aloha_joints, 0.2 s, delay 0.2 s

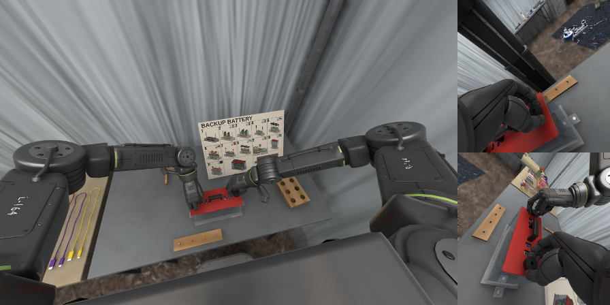R joints 74 50 -118 117 48 -25 16, 374 -93 145, -1 0 -100, 33 94 0, 17, tips 9 24 104, 20 54 105, 4 53 104, -8 35 47, -18 35 43. L joints 79 22 -118 87 118 -72 -119, 370 78 143, -1 0 -100, 99 12 -1, 17, tips 15 -25 104, 20 -53 105, 6 -55 105, -8 -35 47, -18 -35 43. Torso joints 871. Base. Camera 130 -14 753, 59 -12 -80, -19 -98 0
[1.372, 0.379, -2.051, 1.514, 2.061, -1.251, -2.081, 0.21, 0.015, -0.025, 0.104, 0.020, -0.053, 0.105, 0.006, -0.055, 0.105, -0.008, -0.035, 0.047, -0.018, -0.035, 0.043, 1.287, 0.866, -2.052, 2.047, 0.843, -0.439, 0.279, 0.21, 0.009, 0.024, 0.104, 0.020, 0.054, 0.105, 0.004, 0.053, 0.104, -0.008, 0.035, 0.047, -0.018, 0.035, 0.043, 0.871, 0.000, 0.000, 0.000]

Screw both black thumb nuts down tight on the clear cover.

[1.498, 0.124, -2.252, 1.501, 1.992, -1.379, -2.535, 0.02, 0.008, -0.039, 0.099, 0.019, -0.047, 0.102, 0.005, -0.046, 0.102, -0.009, -0.036, 0.047, -0.018, -0.034, 0.043, 0.822, 0.872, -1.637, 2.216, 0.184, -1.059, 1.188, 0.03, 0.014, 0.042, 0.099, 0.019, 0.048, 0.103, 0.005, 0.047, 0.102, -0.008, 0.036, 0.047, -0.018, 0.034, 0.043, 0.871, 0.000, 0.000, 0.000]
